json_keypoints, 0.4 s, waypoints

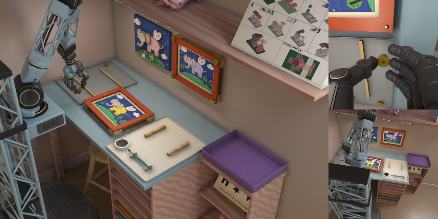R 430 204 105, 17 1 -98, -98 11 -17, 21, tips 0 -22 176, 30 17 177, 0 22 179, -30 17 177. Base. Camera -567 -1775 1482, 52 63 -58, 77 -64 0
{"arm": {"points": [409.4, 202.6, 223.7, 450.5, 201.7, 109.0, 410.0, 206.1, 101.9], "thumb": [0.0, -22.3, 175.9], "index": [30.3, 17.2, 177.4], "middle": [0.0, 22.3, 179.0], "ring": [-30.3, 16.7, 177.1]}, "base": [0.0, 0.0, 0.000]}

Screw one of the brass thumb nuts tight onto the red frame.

{"arm": {"points": [426.7, 151.4, 220.8, 441.9, 152.7, 101.0, 415.7, 149.2, 100.6], "thumb": [0.0, -17.9, 174.6], "index": [30.3, 17.1, 177.5], "middle": [0.0, 14.7, 176.9], "ring": [-30.3, 16.6, 177.2]}, "base": [0.6, 0.0, 0.001]}
